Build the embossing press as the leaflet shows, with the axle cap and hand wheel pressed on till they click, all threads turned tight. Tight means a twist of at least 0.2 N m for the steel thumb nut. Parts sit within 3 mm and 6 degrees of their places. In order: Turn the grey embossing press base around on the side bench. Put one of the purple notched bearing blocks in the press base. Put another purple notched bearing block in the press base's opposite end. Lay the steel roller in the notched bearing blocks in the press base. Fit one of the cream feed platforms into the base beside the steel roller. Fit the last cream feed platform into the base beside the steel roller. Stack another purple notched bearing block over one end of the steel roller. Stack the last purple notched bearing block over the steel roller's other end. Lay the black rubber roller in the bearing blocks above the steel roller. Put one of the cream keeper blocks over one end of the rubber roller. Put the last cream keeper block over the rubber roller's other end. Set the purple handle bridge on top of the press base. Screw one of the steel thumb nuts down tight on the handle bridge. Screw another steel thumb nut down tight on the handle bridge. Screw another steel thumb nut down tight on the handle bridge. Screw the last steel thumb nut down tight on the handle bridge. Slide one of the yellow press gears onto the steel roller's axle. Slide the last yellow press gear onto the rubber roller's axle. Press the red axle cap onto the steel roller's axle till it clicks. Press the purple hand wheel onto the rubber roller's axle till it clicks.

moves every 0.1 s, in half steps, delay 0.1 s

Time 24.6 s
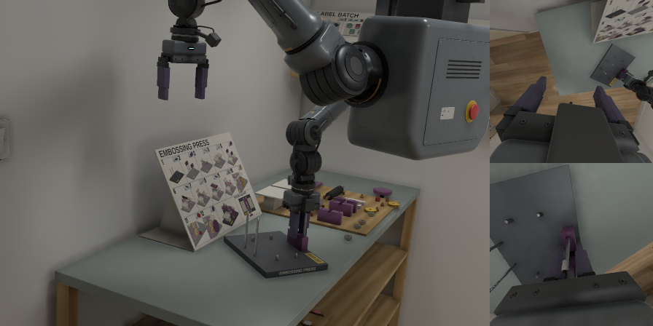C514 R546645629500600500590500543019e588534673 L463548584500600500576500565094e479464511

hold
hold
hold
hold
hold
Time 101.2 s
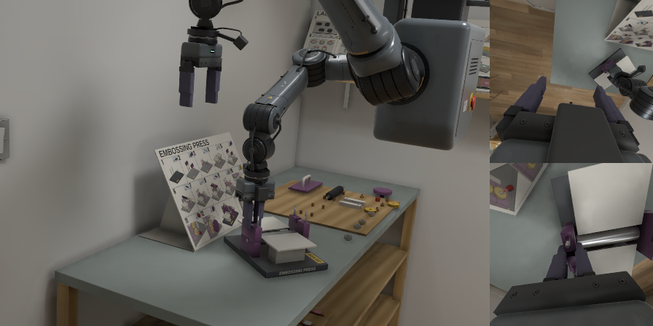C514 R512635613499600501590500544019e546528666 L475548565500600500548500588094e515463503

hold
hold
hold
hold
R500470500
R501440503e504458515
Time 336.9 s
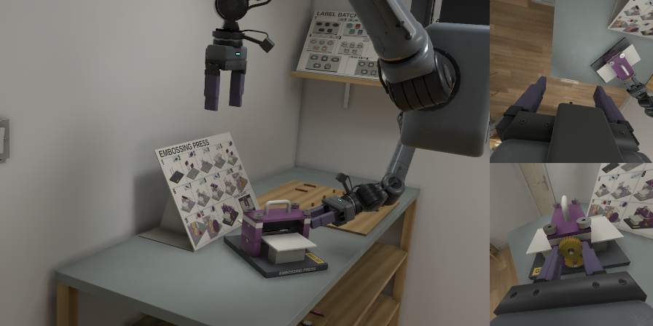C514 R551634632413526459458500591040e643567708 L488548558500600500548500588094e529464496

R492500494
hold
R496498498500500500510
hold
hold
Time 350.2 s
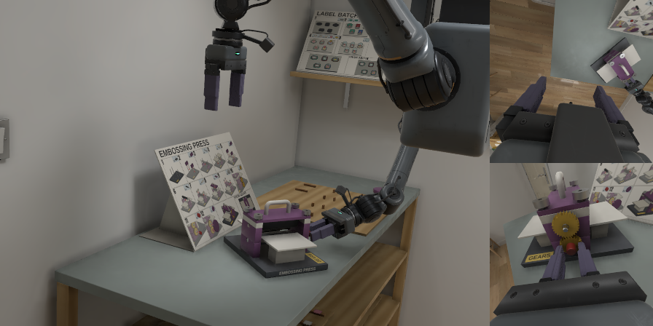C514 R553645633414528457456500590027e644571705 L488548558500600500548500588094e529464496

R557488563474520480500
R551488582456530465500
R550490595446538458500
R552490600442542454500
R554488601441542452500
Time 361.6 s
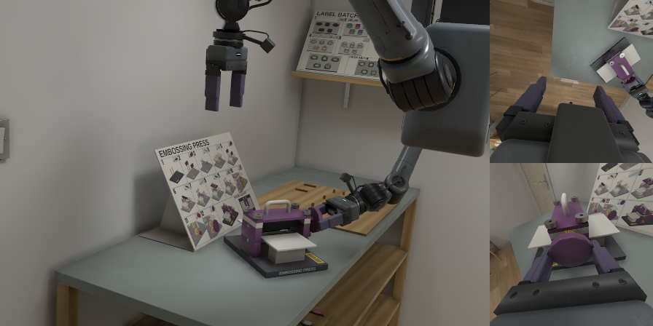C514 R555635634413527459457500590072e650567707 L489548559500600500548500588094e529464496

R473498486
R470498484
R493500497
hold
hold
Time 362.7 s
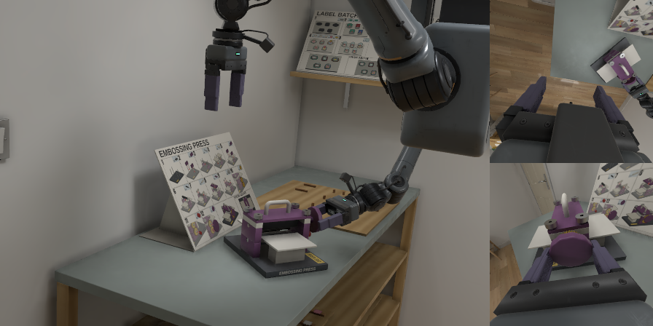C514 R555635634413527459457500590072e650566707 L488548558500600500548500588094e529464496

R509500504
R507500503499500502500
hold
hold
R502500501500500500500
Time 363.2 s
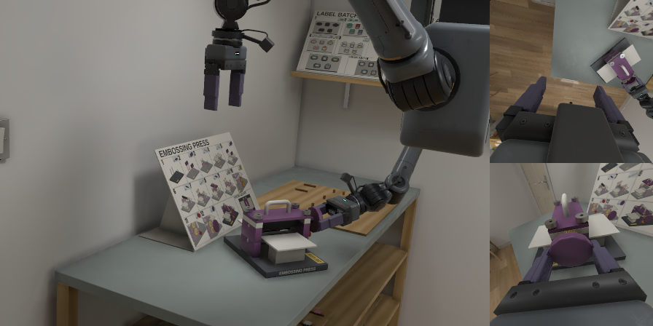C514 R555635634413526459457500590072e651566707 L488548558500600500548500588094e529464496

hold
hold
hold
R500500500
hold
hold
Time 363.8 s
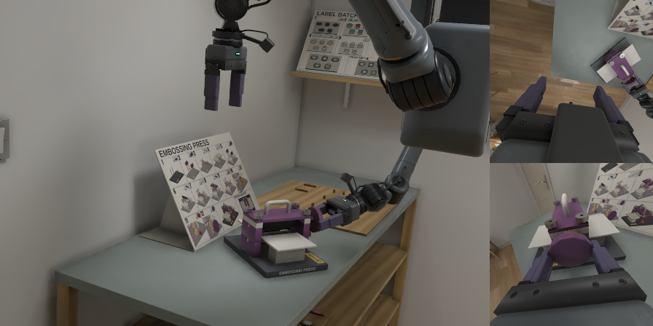C514 R555635634413526459457500590072e651566707 L488548558500600500548500588094e529464496

hold
R500500500500500500514
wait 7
R505500502
R524496511
R543492521500500500508
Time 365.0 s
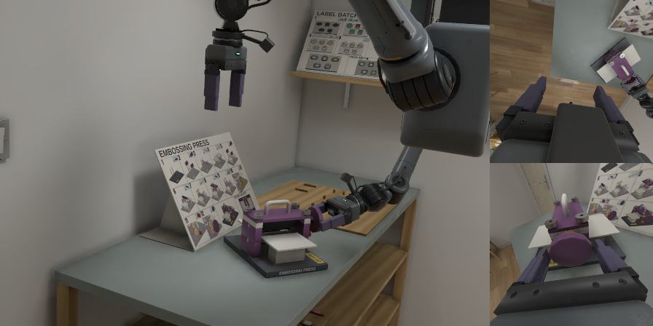C514 R555635634413526459457500590086e651566707 L488548558500600500548500588094e529464496

R548484524
R543470521
R541448521
R539430520
R534434517
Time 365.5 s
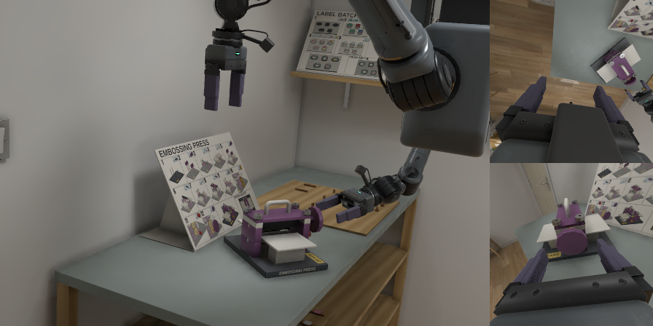C514 R567627640413527459457500590094e662556710 L488548558500600500548500588094e529464496

R525448513
R513472506
R504492502
hold
R500500500
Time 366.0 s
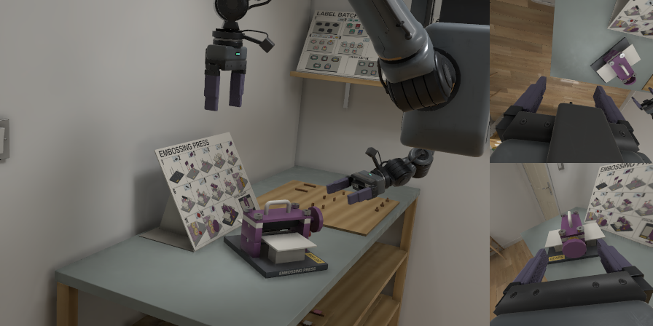C514 R573616643413527459457500590094e670545712 L488548558500600500548500588094e529464496

hold
hold
hold
hold
hold
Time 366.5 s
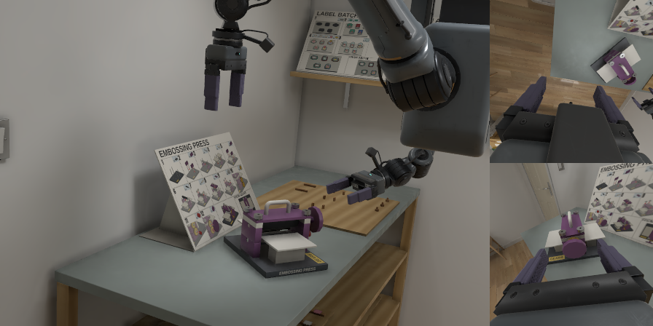C514 R573616643413526459457500590094e670545712 L488548558500600500548500588094e529464496

hold
hold
hold
hold
hold
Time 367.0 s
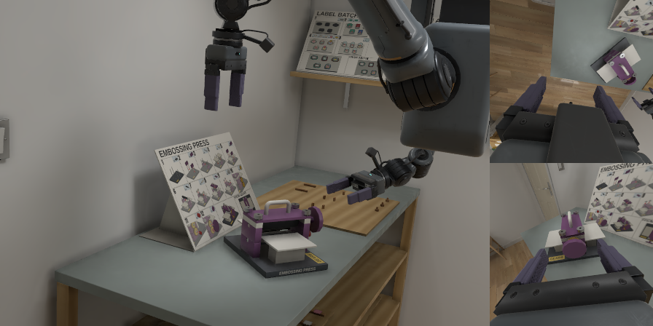C514 R573616643413526459457500590094e670545712 L488548558500600500548500588094e529464496

done
